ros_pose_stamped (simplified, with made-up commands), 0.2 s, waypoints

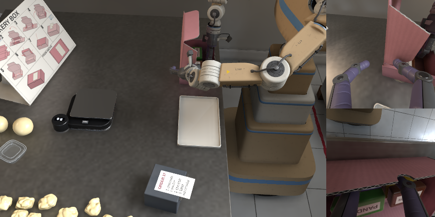R 393 73 16, 7 30 -95, -3 95 30, 0, tips 0 -1 142, 0 8 146. L 511 229 120, 28 -84 -47, -95 -32 1, 48, tips 0 34 146, 0 -31 146. Base. Camera 538 1418 1114, 3 -69 -72, -100 -5 2
right_pose: {position: {x: 0.3926, y: 0.0732, z: 0.0156}, orientation: {x: -0.010, y: 0.988, z: 0.152, w: 0.035}}
right_gripper: {position: 0.0000}
right_thumb: {thumb_x: 0.0000, thumb_y: -0.0012, thumb_z: 0.1424}
right_index: {index_x: 0.0000, index_y: 0.0079, index_z: 0.1460}
left_pose: {position: {x: 0.5113, y: 0.2286, z: 0.1197}, orientation: {x: 0.697, y: -0.501, z: 0.415, w: 0.303}}
left_gripper: {position: 0.0477}
left_thumb: {thumb_x: 0.0000, thumb_y: 0.0336, thumb_z: 0.1463}
left_index: {index_x: 0.0000, index_y: -0.0307, index_z: 0.1464}
base: {forward: 0.0000, left: 0.0000, turn_left: 0.000}

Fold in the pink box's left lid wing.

right_pose: {position: {x: 0.3924, y: 0.0711, z: 0.0094}, orientation: {x: -0.010, y: 0.988, z: 0.147, w: 0.035}}
right_thumb: {thumb_x: 0.0000, thumb_y: 0.0178, thumb_z: 0.1301}
right_index: {index_x: 0.0000, index_y: -0.0301, index_z: 0.1200}
left_pose: {position: {x: 0.5257, y: 0.2473, z: 0.1215}, orientation: {x: 0.686, y: -0.514, z: 0.412, w: 0.308}}
left_gripper: {position: 0.0493}
left_thumb: {thumb_x: 0.0000, thumb_y: 0.0355, thumb_z: 0.1468}
left_index: {index_x: 0.0000, index_y: -0.0302, index_z: 0.1464}
base: {forward: 0.0000, left: 0.0001, turn_left: 0.000}
